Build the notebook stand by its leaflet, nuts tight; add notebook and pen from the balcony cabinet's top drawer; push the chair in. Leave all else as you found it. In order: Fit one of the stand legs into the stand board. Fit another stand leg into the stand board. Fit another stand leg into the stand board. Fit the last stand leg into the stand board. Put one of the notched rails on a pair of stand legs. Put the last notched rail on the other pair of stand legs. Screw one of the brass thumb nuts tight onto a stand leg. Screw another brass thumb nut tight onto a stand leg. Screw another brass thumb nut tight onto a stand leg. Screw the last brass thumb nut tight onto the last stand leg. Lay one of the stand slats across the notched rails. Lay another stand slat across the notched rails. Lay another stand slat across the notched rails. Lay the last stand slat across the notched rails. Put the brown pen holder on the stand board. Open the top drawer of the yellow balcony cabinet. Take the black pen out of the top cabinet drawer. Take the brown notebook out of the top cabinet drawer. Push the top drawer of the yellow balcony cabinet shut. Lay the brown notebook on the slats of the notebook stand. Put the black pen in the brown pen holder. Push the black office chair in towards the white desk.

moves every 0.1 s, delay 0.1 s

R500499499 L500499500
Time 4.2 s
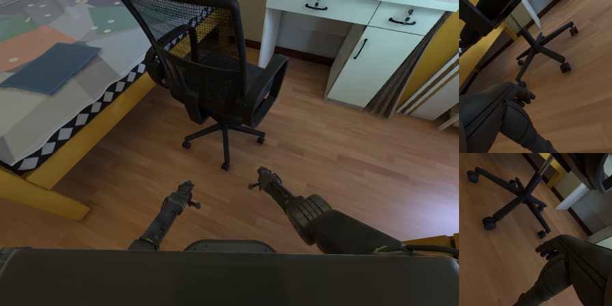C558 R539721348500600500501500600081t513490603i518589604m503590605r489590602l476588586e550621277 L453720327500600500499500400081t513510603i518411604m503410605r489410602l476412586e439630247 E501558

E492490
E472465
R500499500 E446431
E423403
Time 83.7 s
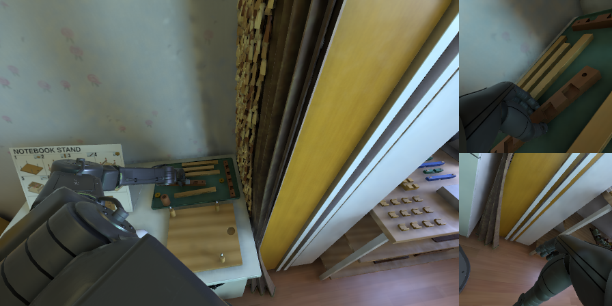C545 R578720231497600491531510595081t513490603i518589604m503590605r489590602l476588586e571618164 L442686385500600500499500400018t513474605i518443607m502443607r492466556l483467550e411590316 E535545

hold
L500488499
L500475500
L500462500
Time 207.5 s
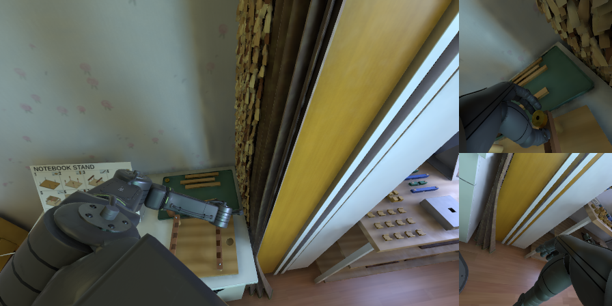C545 R578720230497600491531510595081t513490603i518589604m503590605r489590602l476588586e570618164 L486694350500600500536500407031t513483604i520439605m505439605r492466555l482467550e433606321 E535545

L500499499500504500500t500492498i500503499m500503499r500500499l500500499
L500499499500505500500t500501500i500503500m500503500r499500500l500501500
L499499499500507500500l500500501
L499499500500515500500m500504501r500500501l500500501
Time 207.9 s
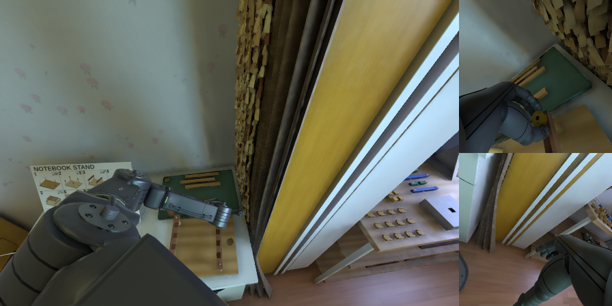C545 R578720231497600491531510595081t513490603i518589604m503590605r489590602l476588586e570618164 L487693350500600500532500405022t513478604i520444605m505444605r492466555l482467550e433606321 E535545

L499500500500525500500t500498500i500501500m500501500
L500500500500538500500t501491498i499503499m500502499r500500499l500500498e483482506
L500500499500548500500t501485496i499506498m500505497r500500497l501500498
L499499499500554500500t501483495i499507498m500506497
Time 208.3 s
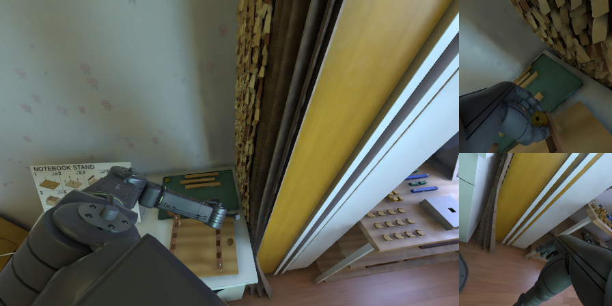C545 R578720230497600491531510595081t513490603i518589604m503590605r489590602l476588586e570618164 L487694350499600500510500401020t513479604i520446605m505446605r492466555l482467550e430603322 E535545

L499499499500557500500r500500498l501500498
L499499499499558499500t501483495i499508497m500507497r500500498
L499499499499559499500i499509497r500500498l500500498e490477508
L499499499499559499500t500484495r500500498l500500498
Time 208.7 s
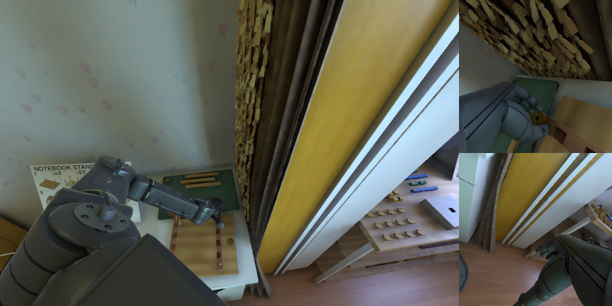C545 R578720231497600491531510595081t513490603i518589604m503590605r489590602l476588586e571617164 L487694350499600500453500412017t513477604i520446605m505447604r492466552l483467548e424596323 E535545

L499499499500559500500m499507498r500500498
L499499499500558500500
L499499499500557500500r500500498l500499498
L499499499500556500500
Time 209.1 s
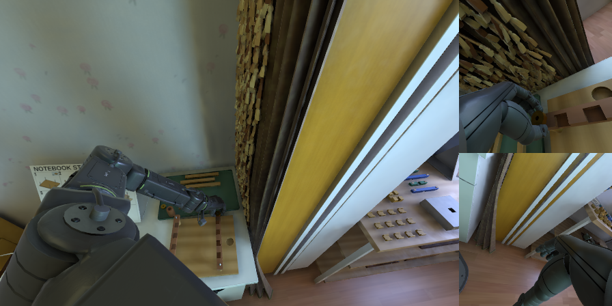C545 R578720230497600491531510595081t513490603i518589604m503590605r489590602l476588586e570618164 L487694350500600500410500456017t513476604i520447605m505448605r492467550l482467546e424590327 E535545

L499499499499557500500
L499499500499560500500
L499499500499564501500r500499499l500499499
L499499500500567501500
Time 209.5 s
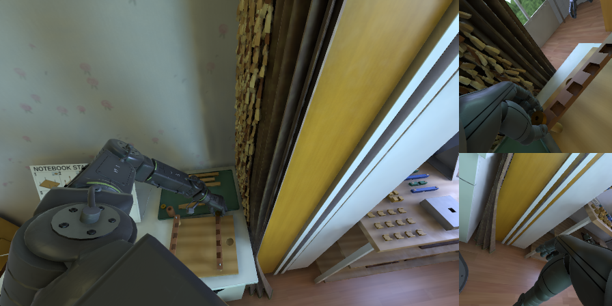C545 R578720230497600491531510595081t513490603i518589604m503590605r489590602l476588586e570618164 L487694350500600500401500517017t513476604i520447605m504448605r492467549l482466544e430589331 E535545

L499499500500570501500
L499499500500571501500
L499499500500572501500r500499499
L499499500500573501500
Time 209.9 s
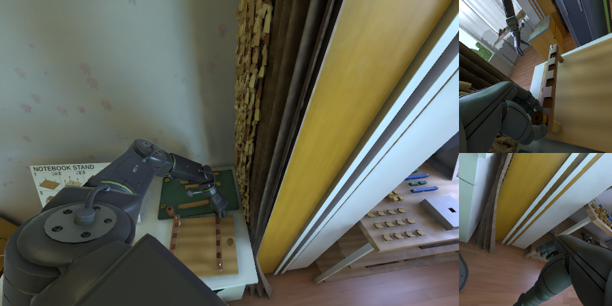C545 R578720230497600491531510595081t513490603i518589604m503590605r489590602l476588586e570617164 L486694350501600501438500579017t512476604i520447605m504447605r492466548l482465543e445593334 E535545

L499499500500573501500
L500499500500565501500
L500499500500552501500
L500499500500534501500
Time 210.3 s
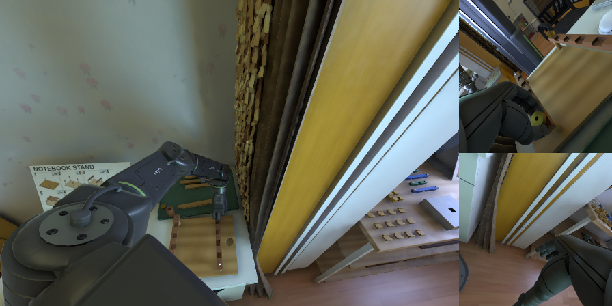C545 R578720230497600491531510595081t513490603i518589604m503590605r489590602l476588586e570617164 L486694349501600500511500599017t512476604i520447605m504447605r492465547l482465543e460595334 E535545

hold
hold
hold
hold
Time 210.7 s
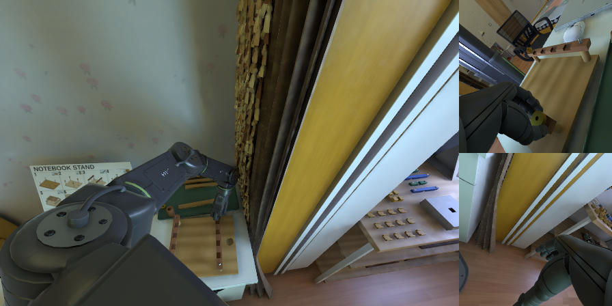C545 R578720230497600491531510595081t513490603i518589604m503590605r489590602l476588586e570617164 L486694350500600500539500592017t512476604i520447605m504447605r492465547l482465543e466595334 E535545

L499499500500498500500t502488497i499507498m500505498r500499500
L499499500500494500500t501496499i500502499m500502499
L499499500500485500500t500501500i500499500m500499500r500501500
L499499499500473500500t500501500i500499500m500499500r500501500
